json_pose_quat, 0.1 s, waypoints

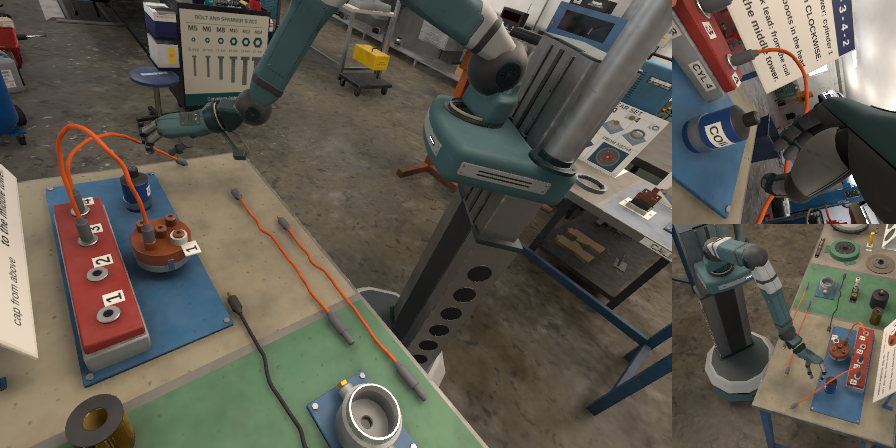R 730 129 956, 55 -20 -81, 74 56 36, 29, tips 15 25 124, 22 69 125, 4 69 125. Base. Camera 356 800 1403, -6 -77 -63, -97 -10 21
{"arm": {"position": [0.730, 0.129, 0.956], "rotation": [0.304, 0.466, 0.830, 0.049], "gripper": 0.029, "thumb": [0.015, 0.025, 0.124], "index": [0.022, 0.069, 0.125], "middle": [0.004, 0.069, 0.125]}, "base": [0.000, 0.000, 0.000]}

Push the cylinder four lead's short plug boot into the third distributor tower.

{"arm": {"position": [0.740, 0.030, 0.936], "rotation": [0.104, 0.705, 0.688, 0.140], "index": [0.022, 0.070, 0.125], "middle": [0.004, 0.070, 0.125]}}
